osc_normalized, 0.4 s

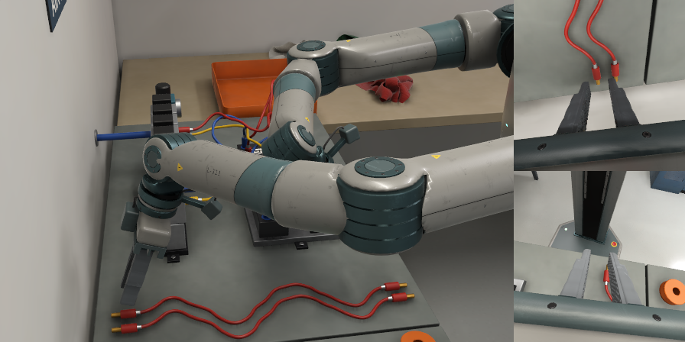R 385 115 945, -71 -10 -70, -17 99 3, 29. L 832 214 902, 34 5 -94, -14 99 0, 30. Base. Camera 628 1043 1583, -1 -88 -48, -100 1 0

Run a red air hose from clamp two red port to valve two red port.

[0.008, 0.089, -0.184, -0.035, 0.069, -0.017, 0.54, 0.000, 0.000, 0.000, 0.000, 0.000, 0.000, 0.53, 0.000, 0.000, 0.000]
